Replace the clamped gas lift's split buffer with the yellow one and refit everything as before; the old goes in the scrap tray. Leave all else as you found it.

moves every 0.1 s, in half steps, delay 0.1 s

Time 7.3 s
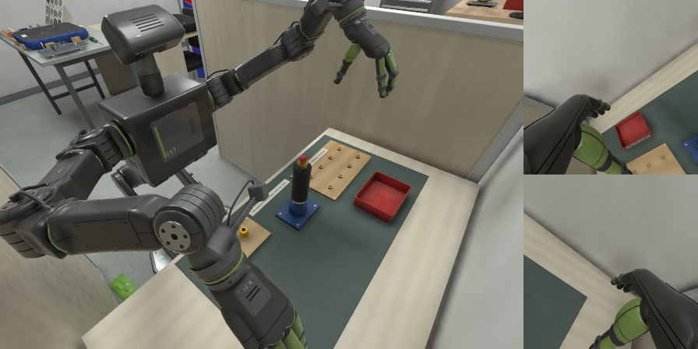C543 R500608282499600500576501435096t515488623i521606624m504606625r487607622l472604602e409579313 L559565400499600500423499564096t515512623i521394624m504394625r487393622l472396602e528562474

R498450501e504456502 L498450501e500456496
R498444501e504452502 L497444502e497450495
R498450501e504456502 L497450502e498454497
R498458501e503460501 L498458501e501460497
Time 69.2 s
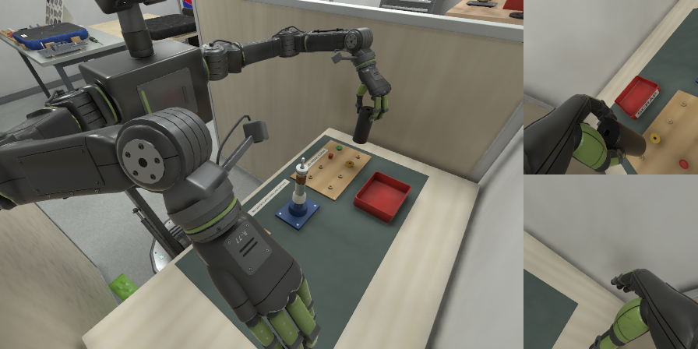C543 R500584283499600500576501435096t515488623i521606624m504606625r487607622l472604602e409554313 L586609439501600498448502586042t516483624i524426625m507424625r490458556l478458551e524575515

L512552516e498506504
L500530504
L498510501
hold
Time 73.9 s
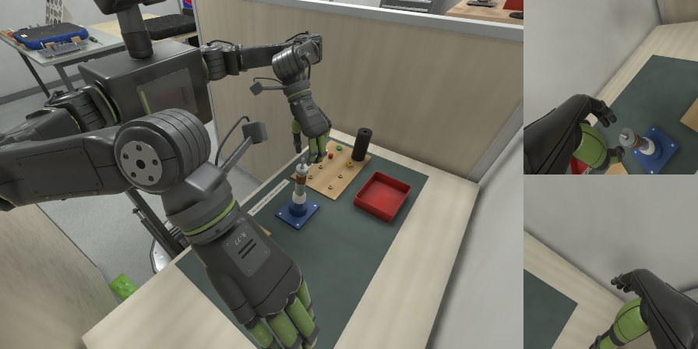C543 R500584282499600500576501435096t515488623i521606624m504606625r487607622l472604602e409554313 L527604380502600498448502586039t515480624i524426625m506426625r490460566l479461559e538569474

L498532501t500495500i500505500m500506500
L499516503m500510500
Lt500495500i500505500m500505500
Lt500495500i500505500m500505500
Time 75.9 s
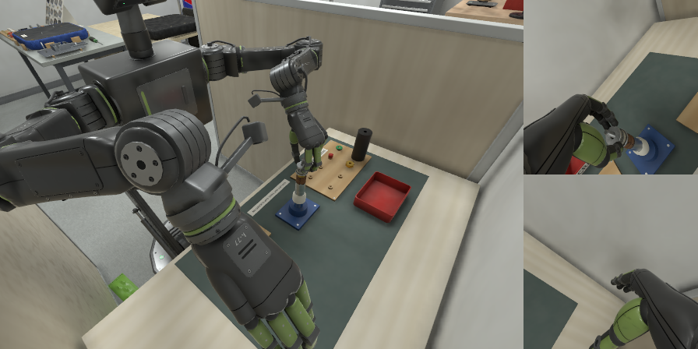C543 R500584282499600500576501435096t515488623i521606624m504606625r487607622l472604602e409554313 L526607379501600498448502586025t515474624i524435625m506433626r490459557l479459552e538570473

L515436516
L531468530r499499499
L551516546
L560552556e493528574
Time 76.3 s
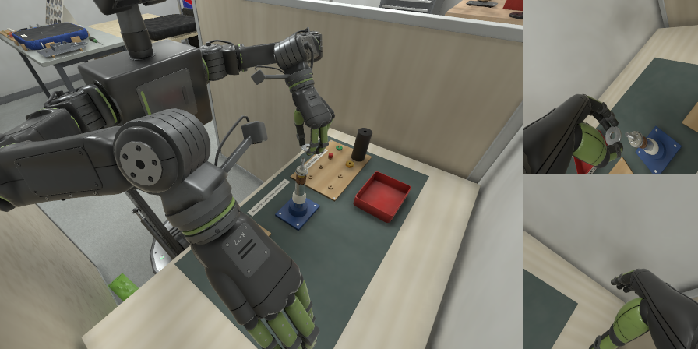C543 R500584282499600500576501435096t515488623i521606624m504606625r487607622l472604602e409554313 L531597384501600498448502586025t515474624i524435625m506433626r490458556l478459551e537569480

L564564559e489532579
L564564559e484526572
L564564559e483524566
L563562557
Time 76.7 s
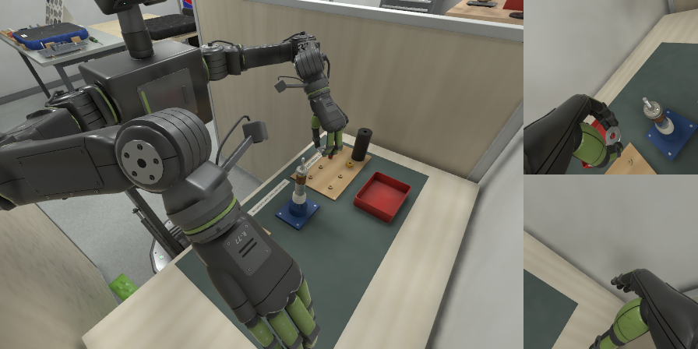C543 R500584283499600500576501435096t515488623i521606624m504606625r487607622l472604602e409554313 L545611396501600498449502586025t515474624i524435625m506433626r490458556l478458551e534574496

L563564557
L563562557
L563566557
L554570551
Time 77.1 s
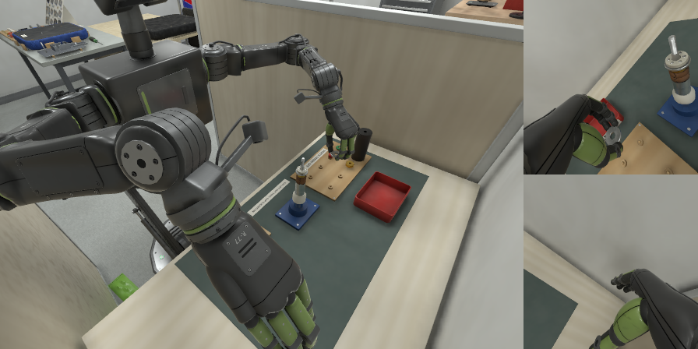C543 R500584282499600500576501435096t515488623i521606624m504606625r487607622l472604602e409554313 L557624407501600498449502586025t515474624i524435625m506433626r490458556l478458551e530578504

L542578540
L528574525
L512560511
L502538503
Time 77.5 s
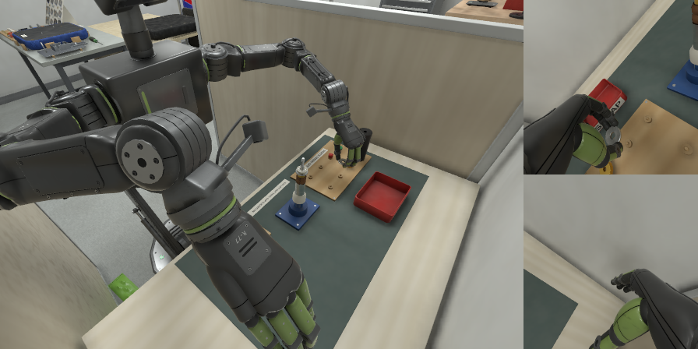C543 R500584283499600500576501435096t515488623i521606624m504606625r487607622l472604602e409554313 L567642416501600498449502586025t515474624i524435625m506433626r490458556l478458551e528583508

L498514501
hold
hold
L497496499
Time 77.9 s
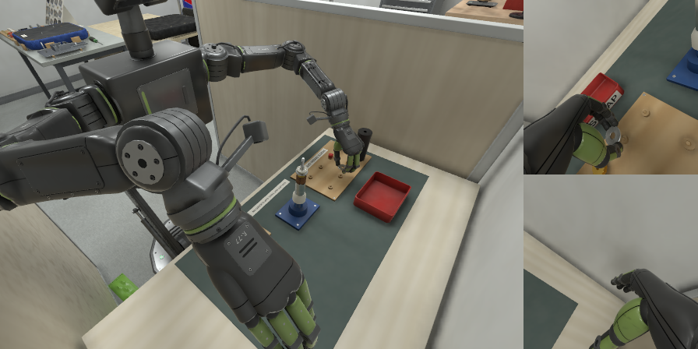C543 R500584283499600500576501435096t515488623i521606624m504606625r487607622l472604602e409554313 L567645416501600498449502586025t515474624i524435625m506433626r490458556l478458551e528583508

L497498499
L497512499
L497528499
L497534499
L497528499
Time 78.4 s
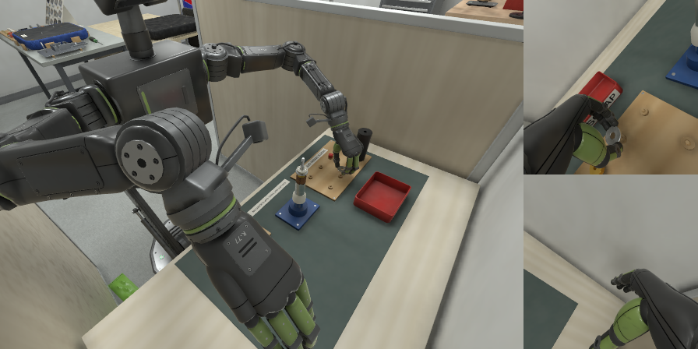C543 R500584283499600500576501435096t515488623i521606624m504606625r487607622l472604602e409554313 L567649416501600498449502586025t515474624i524435625m506433626r490458556l478458551e528585507

L498522501e503500493
L498516501
L497506499
Li499503500m500510496r500499500
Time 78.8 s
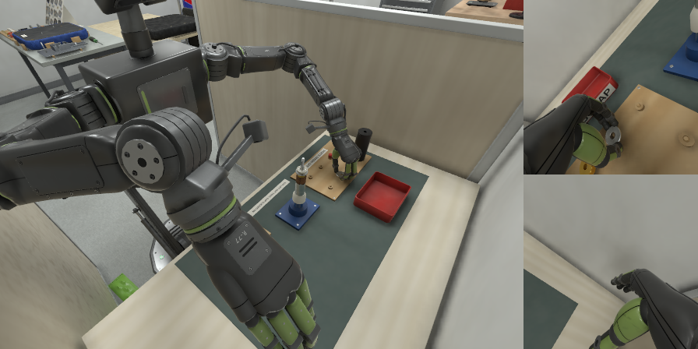C543 R500584283499600500576501435096t515488623i521606624m504606625r487607622l472604602e409554313 L567654416501600498449502586025t515474624i524435625m506433626r490458556l478458551e529585506

hold
hold
L498498501t500494499i500501499m500505498
Lt500499500i500500499m500501500r500501500
L498496501t500502500i500498500m500498500
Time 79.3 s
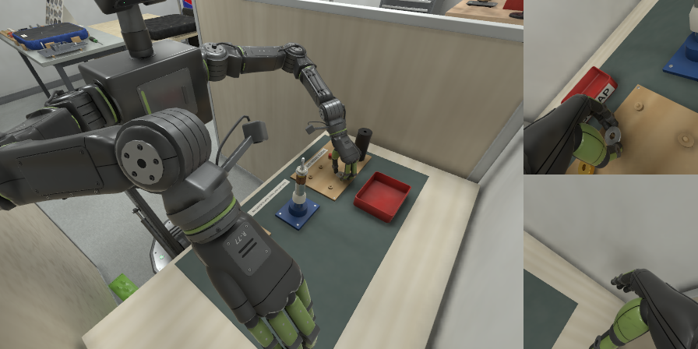C543 R500584282499600500576501435096t515488623i521606624m504606625r487607622l472604602e409554313 L567654416501600498449502586025t515474624i524435625m506433625r490457556l478458551e529585506

L498492501t500504500i500496500m500496500
L500470500t500504500i500495500m500495500
L496446498
L481426486t500501500i500497501r500500503l500500503
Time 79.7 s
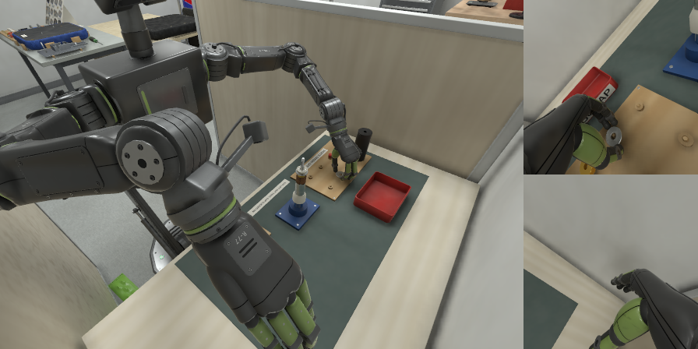C543 R500584283499600500576501435096t515488623i521606624m504606625r487607622l472604602e409554313 L567652416501600498449502586032t515478624i524432625m506429626r490458556l478458551e528585507

L464416471i500498501r500501504l500501503
L449418454i500498501r500502507l501502506
L437426446i500499500l500501504
L429432441r500501505l500500503
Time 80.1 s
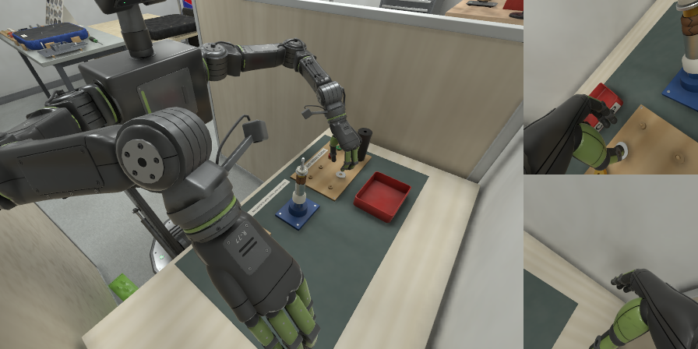C543 R500584283499600500576501435096t515488623i521606624m504606625r487607622l472604602e409554313 L561636411501600498448502586036t515479624i524428626m506427626r490459560l478460554e529581506

L431432440r500500502l500500502e522480453
L431432440r500500502e523478443
L430432443
L430432443r500500501l501500501
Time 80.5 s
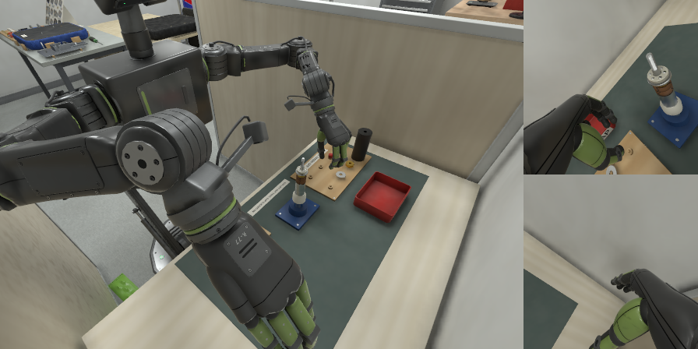C543 R500584282499600500576501435096t515488623i521606624m504606625r487607622l472604602e409554313 L545620396501600498448502586036t515479624i524428625m506427626r490460565l478460558e535577493

L432432442
L432436442
L434446445l500501501
L453490464
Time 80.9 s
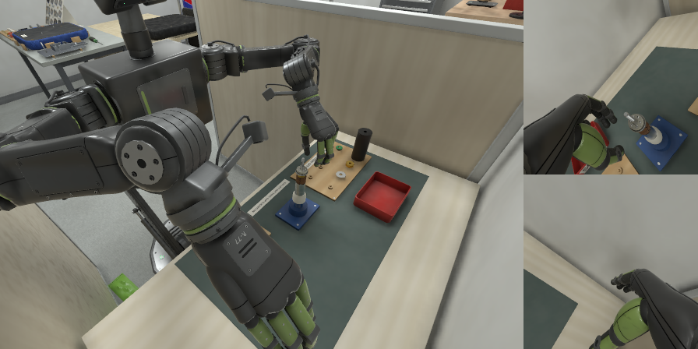C543 R500584282499600500576501435096t515488623i521606624m504606625r487607622l472604602e409554313 L532608385501600498448502586036t515479624i524428625m506427626r490460566l479460559e537573480

L475534483e501510476
L491546497e500516493
L498532501t500494500i500506500m500507500e500512500
L501516502t500498500i500501500m500502500
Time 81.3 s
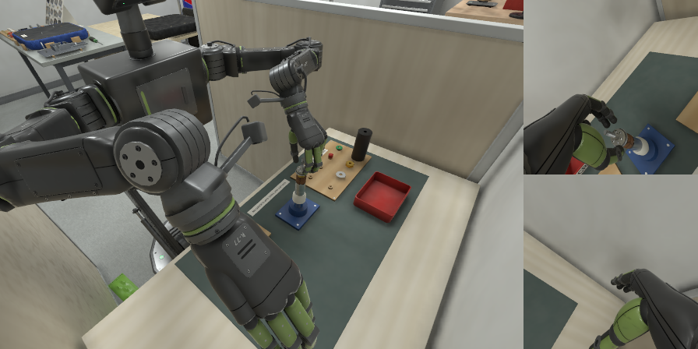C543 R500584282499600500576501435096t515488623i521606624m504606625r487607622l472604602e409553313 L526612379501600498448502586036t515479624i524428625m506427626r490460566l479461560e538574473

L499506503t501494499i500503499m500504499r500500499l500500499
Lt500496500i500506500m500506500r500500501l501500500
Li500505500m500506500r500500501
Li500504500m500505500r500500501
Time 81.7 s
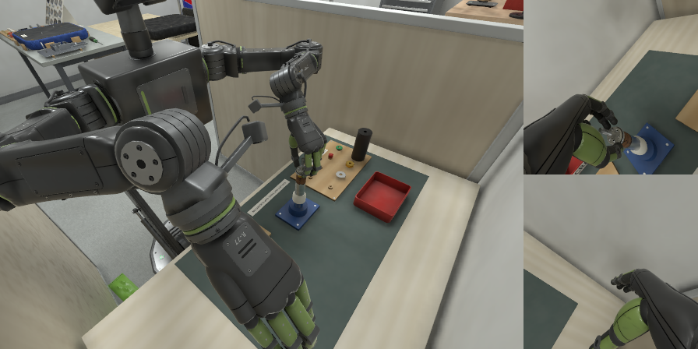C543 R500584282499600500576501435096t515488623i521606624m504606625r487607622l472604602e409554313 L526613379501600498448502586025t515473624i524434625m506433626r490460566l479461559e538574474

Lt500499500m500502499
L498496501t500494498i499502499m500503498r500500498l500500499
L498486501t501490497i499504499m500505498r500500497l500500497
L498472501
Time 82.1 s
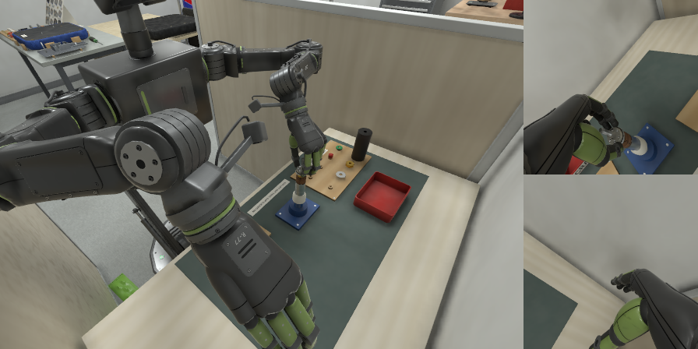C543 R500584282499600500576501435096t515488623i521606624m504606625r487607622l472604602e409554313 L526613379501600498448502586023t515473624i523436625m507435625r490460566l479461559e538574473

L499452503t500494499i500503500m500504499r500500497l501500497
L499436503r500500497l501499497
L501422502i500503499
L503424508r500500497l500500498
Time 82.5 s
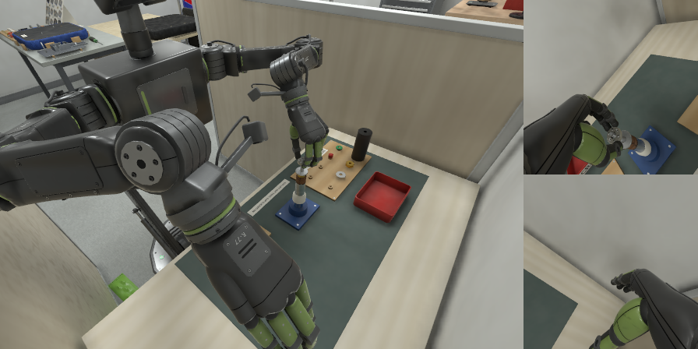C543 R500584282499600500576501435096t515488623i521606624m504606625r487607622l472604602e409554313 L526602380501600498448502586022t515473624i524436625m507435626r490460562l479461555e538568473

L515462531l500499498
L528510558
L538544573i499502500r500499498
L539556575e485526588
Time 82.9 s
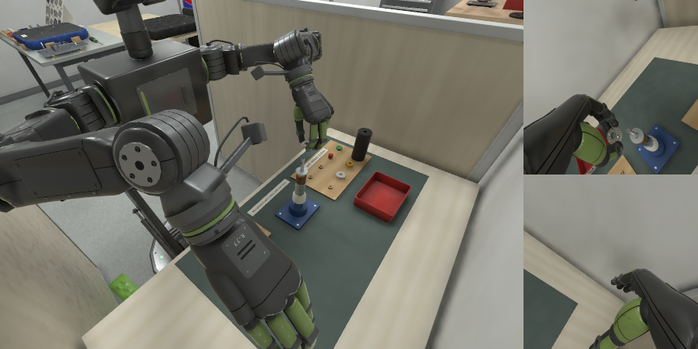C543 R500584282499600501576501435096t515488623i521606624m504606625r487607622l472604602e409554313 L530598387501600498448502586022t515473624i524436625m507435626r490460559l479460553e537570484

L539560575
L538558573
L537560572i500502499r499499499l500499499
L537558572
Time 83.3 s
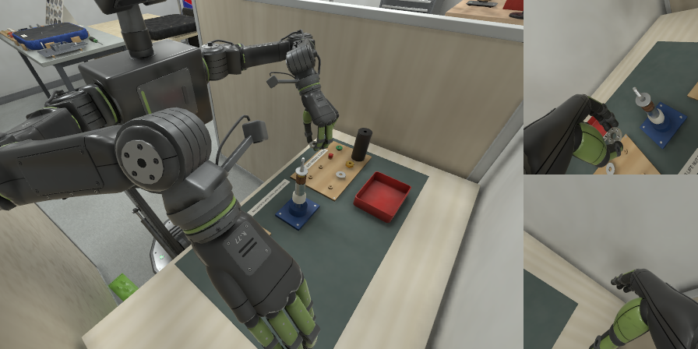C543 R500584283499600500576501435096t515488623i521606624m504606625r487607622l472604602e409554313 L539611403501600498449502586022t515473624i523436625m507435626r490459558l479459553e531575503

L538558573
L537560572
L535562570
L535564566
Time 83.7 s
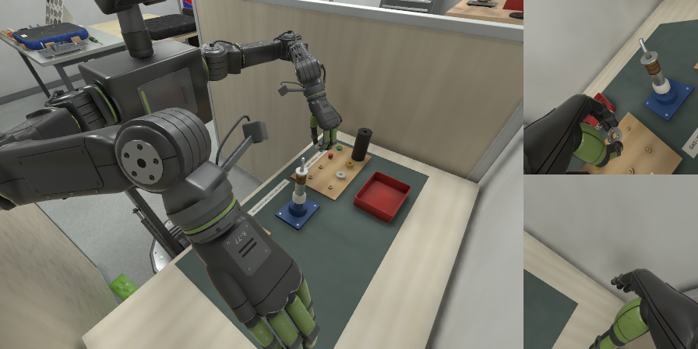C543 R500584283499600500576501435096t515488623i521606624m504606625r487607622l472604602e409554313 L547624419501600498449502586022t515473624i524436625m507435626r490459558l478458552e522577518

L526572552
L517574537
L507562519
L503542508
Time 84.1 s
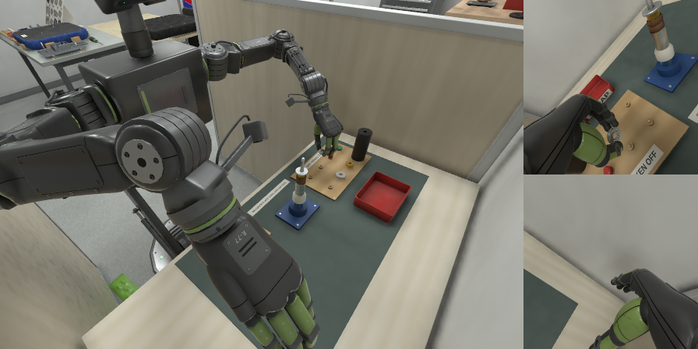C543 R500584283499600500576501435096t515488623i521606624m504606625r487607622l472604602e409554313 L552640429501600498449502586022t515473624i524436625m507435626r490459558l478458552e518578522

L498522501
hold
hold
hold
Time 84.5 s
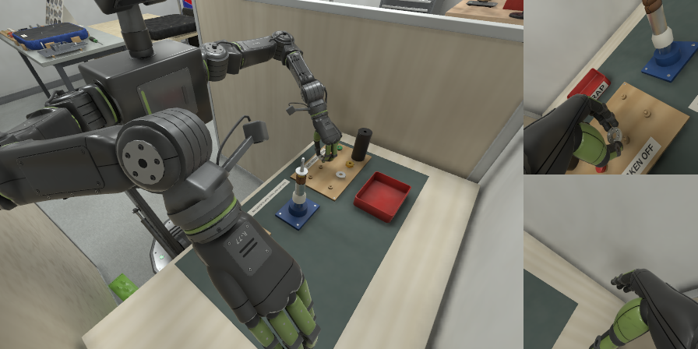C543 R500584283499600500576501435096t515488623i521606624m504606625r487607622l472604602e409554313 L552644429501600498449502586022t515473624i524436625m507435626r490459558l478458552e519579522

hold
hold
L497496499
L496496498
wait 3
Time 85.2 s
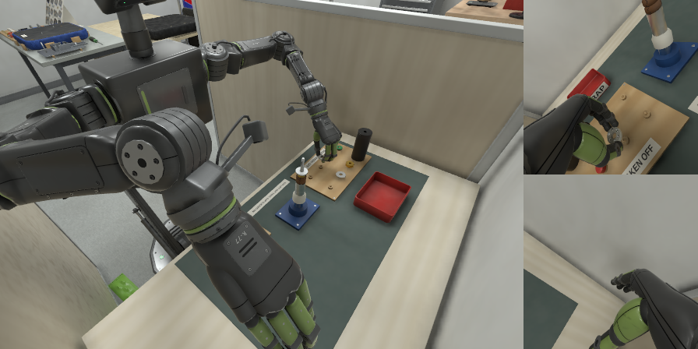C543 R500584283499600500576501435096t515488623i521606624m504606625r487607622l472604602e409554313 L552644429501600498449502586022t515473624i524436625m507435626r490459558l478458552e519579522

L498514501
L500530500
L500534500
L498528501
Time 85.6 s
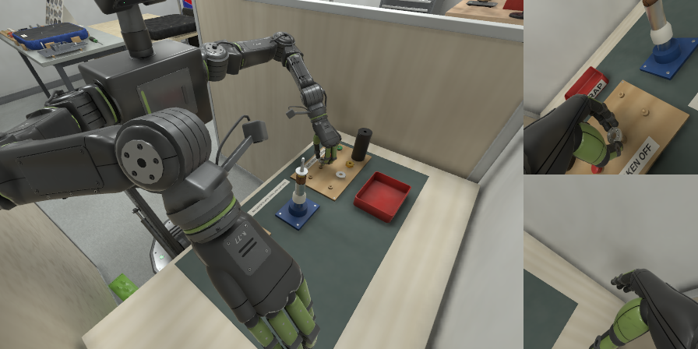C543 R500584283499600500576501435096t515488623i521606624m504606625r487607622l472604602e409554313 L552648429501600498448502586022t515473624i524436625m507435626r490459558l478458552e519580521

L497522499
L497516499
L498506501
hold
